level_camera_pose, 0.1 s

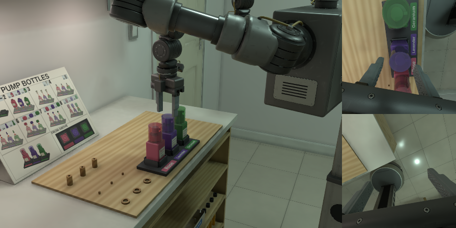R 308 296 1595, 0 100 0, 63 0 77, 110. L -11 420 1129, 0 100 0, 72 0 -69, 60. Base. Camera 595, 0 36 93, 100 0 0
R577574649500600500563500577110 L497605532500600500572500431060 B500500500

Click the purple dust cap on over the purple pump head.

L489595533500600500572500431100
